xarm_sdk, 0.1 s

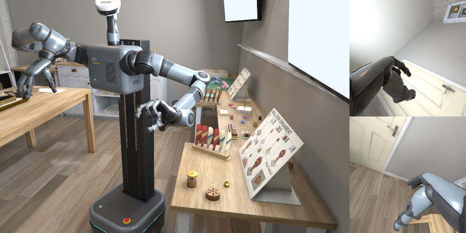R 504 37 383, 0 0 -100, 100 0 0, 96, tips 17 -13 122, 29 106 123, 6 107 125, -18 107 121. L 456 530 351, 97 18 -18, -24 43 -87, 23, tips 17 -19 123, 26 -73 125, 6 -43 74, -13 -40 66. Base. Camera 1024 990 632, -80 -49 -34, -53 85 2
right.set_servo_cartesian([504.4, 36.9, 382.9, -179.9, 0.0, 90.0])
right.set_gripper_position(850)
right.move_thumb(16.8, -12.7, 121.9)
right.move_index(29.1, 106.0, 123.5)
right.move_middle(5.6, 107.0, 124.6)
right.move_ring(-18.0, 106.8, 121.1)
left.set_servo_cartesian([455.6, 529.6, 350.6, -101.8, 27.6, -85.1])
left.set_gripper_position(200)
left.move_thumb(16.6, -19.2, 123.1)
left.move_index(25.9, -73.2, 124.8)
left.move_middle(5.6, -43.4, 74.4)
left.move_ring(-13.1, -40.2, 66.5)
base.move(0.0, 0.0, 0.0)

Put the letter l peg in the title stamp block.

right.set_servo_cartesian([504.0, 37.5, 383.0, -180.0, 0.0, 90.0])
left.set_servo_cartesian([455.8, 529.7, 350.4, -101.8, 27.6, -85.1])
left.move_thumb(16.5, -19.3, 123.1)
left.move_index(26.1, -73.2, 124.8)
left.move_middle(5.6, -43.4, 74.5)
left.move_ring(-13.3, -40.2, 66.6)
base.move(-63.5, 1.5, -2.8)
